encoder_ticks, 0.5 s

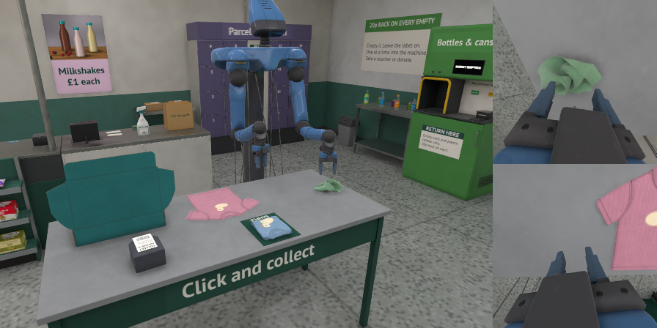R joints 1 -8 124 0 -108 -11, 398 -220 172, 14 0 -99, 17 -98 2, 40. L joints -8 16 85 0 -96 -17, 548 151 113, 8 -2 -100, -42 -91 -2, 72. Torso joints 806. Base. Camera 1965 -1092 830, -84 42 -34, 44 90 -1
2058,1956,3462,2049,816,1923,40,1960,2230,3014,2051,954,1855,72,806,0,0,2048

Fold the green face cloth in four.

2058,1956,3462,2049,816,1923,40,1942,2236,2988,2054,958,1671,62,806,0,0,2048
